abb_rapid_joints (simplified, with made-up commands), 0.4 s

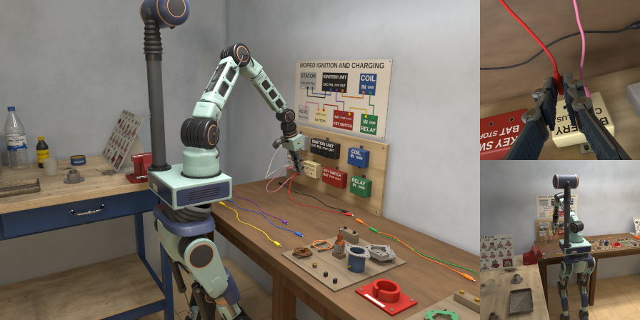R joints -32 38 -24 106 26 21 -7, 592 112 118, 34 0 -94, 0 100 0, 11. Torso joints 406. Base. Camera -521 -1186 599, 50 83 -25, 86 -52 0
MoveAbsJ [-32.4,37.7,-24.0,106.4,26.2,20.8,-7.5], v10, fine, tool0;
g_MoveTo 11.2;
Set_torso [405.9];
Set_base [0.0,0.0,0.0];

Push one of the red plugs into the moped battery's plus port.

MoveAbsJ [-29.4,41.6,-22.8,100.8,26.5,22.4,-8.3], v80, fine, tool0;
g_MoveTo 6.3;
Set_base [0.2,0.0,0.0];
